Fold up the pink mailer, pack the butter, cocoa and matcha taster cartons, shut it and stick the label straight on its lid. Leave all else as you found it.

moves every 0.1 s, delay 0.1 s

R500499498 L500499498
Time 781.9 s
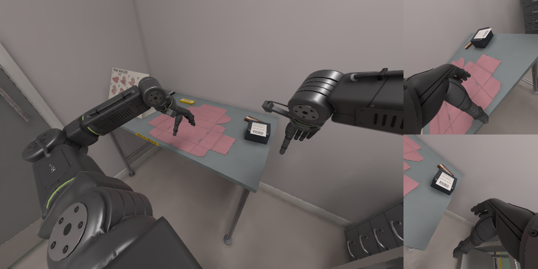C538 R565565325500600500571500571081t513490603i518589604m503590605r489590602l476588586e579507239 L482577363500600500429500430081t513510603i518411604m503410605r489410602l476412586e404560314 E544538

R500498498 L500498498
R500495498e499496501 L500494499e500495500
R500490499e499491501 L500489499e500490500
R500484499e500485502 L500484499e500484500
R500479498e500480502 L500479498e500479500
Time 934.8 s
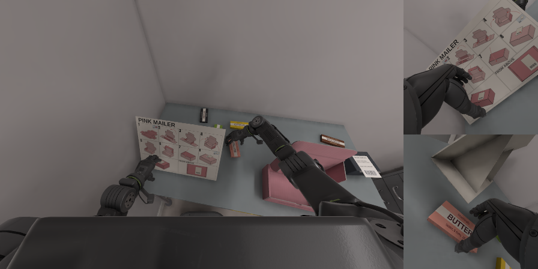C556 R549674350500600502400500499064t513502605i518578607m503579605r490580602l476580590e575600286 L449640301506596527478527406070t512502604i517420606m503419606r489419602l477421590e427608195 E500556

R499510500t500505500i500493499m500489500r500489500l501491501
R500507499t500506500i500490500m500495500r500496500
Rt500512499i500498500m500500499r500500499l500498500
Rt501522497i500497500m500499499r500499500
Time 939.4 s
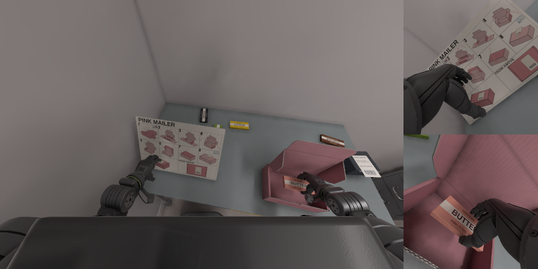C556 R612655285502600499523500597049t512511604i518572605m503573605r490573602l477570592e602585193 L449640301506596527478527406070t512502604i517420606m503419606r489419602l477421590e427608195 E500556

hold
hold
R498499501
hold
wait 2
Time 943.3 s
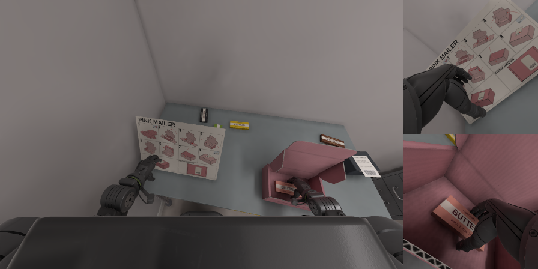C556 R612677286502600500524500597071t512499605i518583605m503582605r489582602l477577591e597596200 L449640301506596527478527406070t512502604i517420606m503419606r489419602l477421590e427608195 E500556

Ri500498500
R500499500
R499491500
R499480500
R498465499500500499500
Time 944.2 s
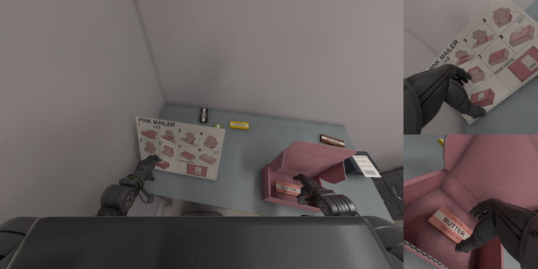C556 R608658284509600500523498597071t512498605i518581606m503581605r489581602l477579590e595590190 L449640301506596527478527406070t512502604i517420606m503419606r489419602l477421590e427608195 E500556

R448472477504493479500
R439488480504489482500
R434499486504486487500
R432506493504482491500
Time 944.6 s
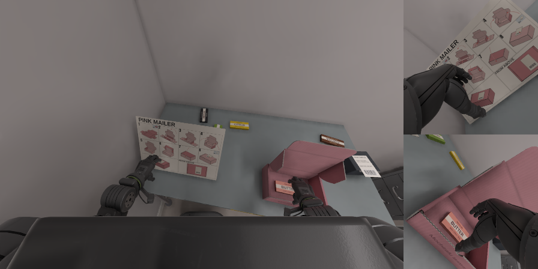C556 R591651277529595507511490599071t512498605i518581606m503581605r489581602l477579590e576592180 L449640301506596527479528406070t512502604i517420606m503419606r489419602l477421590e428608196 E500556

R432510500503480494500
R433511508502478496500
R435510517500476498500
R441507529499475499500
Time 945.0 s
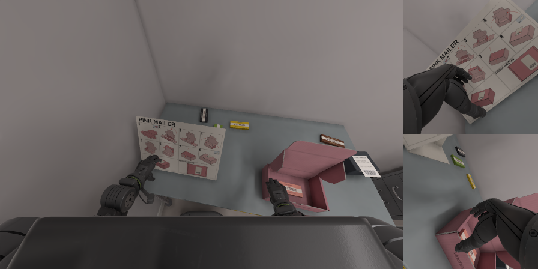C556 R572654278533593515490487599071t512498605i518581606m503581605r489581602l477579590e568594178 L449640301506596527479528406070t512502604i517420606m503419606r489419602l477421590e427608196 E500556

R449505540497475500500
R458502550496475500500
R466499557495476500500
R471496562495477499500
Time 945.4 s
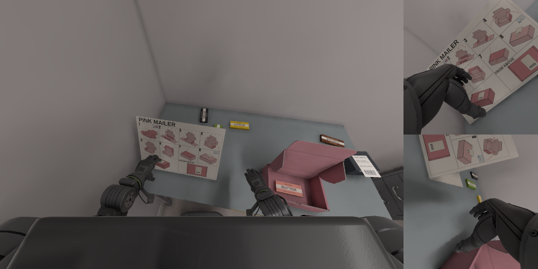C556 R555656292529593521463490592071t512498605i518581606m503581605r489581602l477579590e575603190 L449640301506596527478528406070t512502604i517420606m503419606r489419602l477421590e427608196 E500556

R475495564495477499500
R476495564495477499500
R478495564496477500500
R478496564496478500500
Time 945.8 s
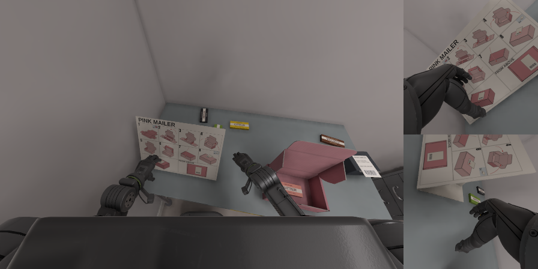C556 R546654313525594523441496580071t512498605i518581606m503581605r489581602l477579590e586613217 L449640301506596527478527406070t512502604i517420606m503419606r489419602l477421590e427608195 E500556

R478496565497478500500
R477497564497477500500
R476498564498477500500
R476501564499477501500
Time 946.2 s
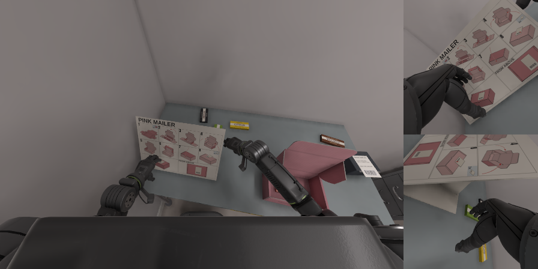C556 R538654337519595525420500560071t512498605i518581606m503581605r489581602l477579590e588613250 L449640301506596527478527406070t512502604i517420606m503419606r489419602l477421590e427608195 E500556

R475505563499477501500
R475510562499478501500
R476516560499479501500
R479522554500483501500
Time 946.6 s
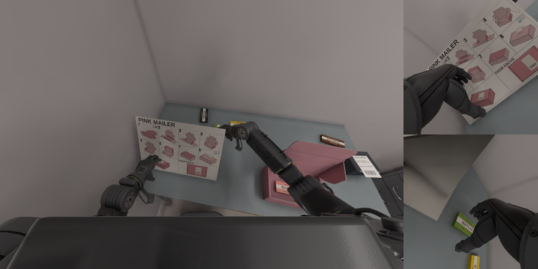C556 R529658357512596527407501537071t512498605i518581606m503581605r489581602l477579590e579608273 L449640301506596527479527406070t512502604i517420606m503419606r489419602l477421590e427608195 E500556

R483527544500486501500
R488530532501491500500
R492529521501495500500
R496522512
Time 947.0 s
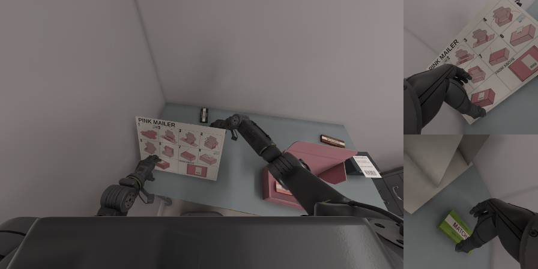C556 R525667369508596528403500525071t512498605i518581606m503581605r489581602l477579590e568603285 L449640301506596527479527406070t512502604i517420606m503419606r489419602l477421590e428608194 E500556

R498513505500499500500
hold
hold
hold
